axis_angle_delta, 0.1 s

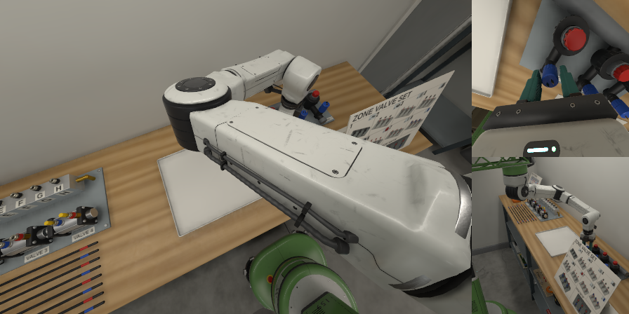R 729 -162 91, 0 0 -100, 59 -81 0, 38. Base. Head -28 68. Camera 493 168 629, 33 -18 -93, -47 -88 0

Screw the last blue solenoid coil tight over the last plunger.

position: 0.0 0.0 0.1; rotation: 0.02 -0.01 1.00 28.5; gripper: 3.8
base: 0.0 0.0 0.0
head: 0.0 -0.1
